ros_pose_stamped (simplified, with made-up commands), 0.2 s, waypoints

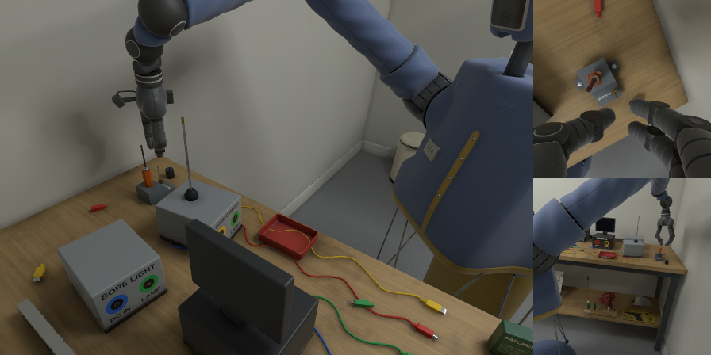R 889 -133 139, 6 -15 -99, 28 -95 16, 16, tips 0 -20 177, 15 19 179, -15 18 178. Base. Camera 715 666 552, -13 -83 -55, -99 13 3
pose: {position: {x: 0.8888, y: -0.1333, z: 0.1393}, orientation: {x: 0.987, y: 0.142, z: 0.021, w: 0.077}}
gripper: {position: 0.0158}
thumb: {thumb_x: 0.0000, thumb_y: -0.0199, thumb_z: 0.1770}
index: {index_x: 0.0152, index_y: 0.0187, index_z: 0.1787}
middle: {middle_x: -0.0152, middle_y: 0.0181, middle_z: 0.1783}
base: {forward: 0.0000, left: 0.0000, turn_left: 0.000}

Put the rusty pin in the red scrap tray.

pose: {position: {x: 0.8913, y: -0.1299, z: 0.1867}, orientation: {x: 0.986, y: 0.144, z: 0.005, w: 0.088}}
gripper: {position: 0.0160}
thumb: {thumb_x: 0.0000, thumb_y: -0.0192, thumb_z: 0.1769}
index: {index_x: 0.0152, index_y: 0.0188, index_z: 0.1786}
middle: {middle_x: -0.0152, middle_y: 0.0176, middle_z: 0.1782}
base: {forward: 0.0000, left: -0.0001, turn_left: 0.000}
